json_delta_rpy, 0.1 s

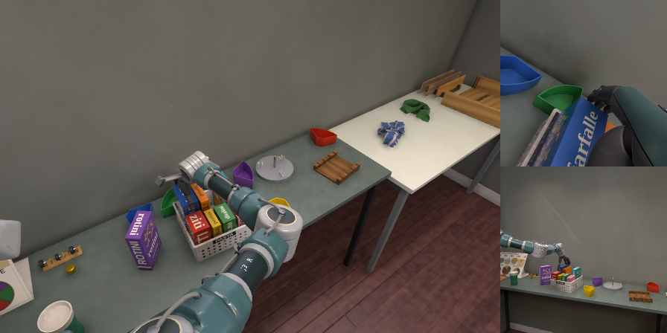R 681 -212 178, 0 4 -100, 97 24 1, 96, tips 15 -21 118, 21 115 119, 4 114 121, -13 115 117, -27 110 98. Base. Camera -78 -241 921, 74 -20 -65, -26 -96 -1

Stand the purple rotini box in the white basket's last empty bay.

{"arm": {"position": {"x": -0.5, "y": 0.0, "z": 2.1}}}
